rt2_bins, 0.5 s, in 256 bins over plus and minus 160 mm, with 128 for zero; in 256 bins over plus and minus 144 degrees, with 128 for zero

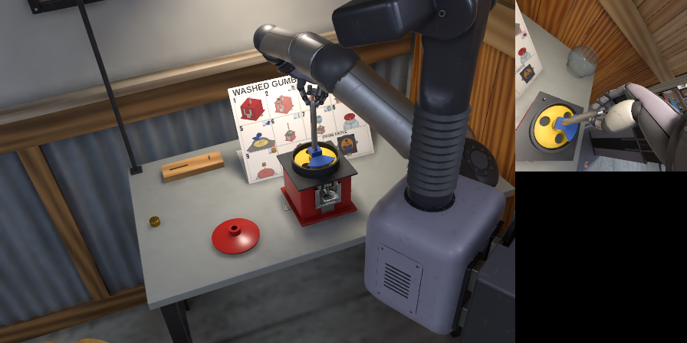R 516 -323 1090, 1 0 -100, -81 -59 -1, 8, tips 12 28 104, 20 48 105, 5 50 106, -8 36 47. Base. Camera -158 514 1715, 58 -53 -61, -73 -67 -11

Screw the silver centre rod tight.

0 128 127 128 128 128 118 255 128 128 128 128 128 128 128 128 128 127 129 127 128 128 128
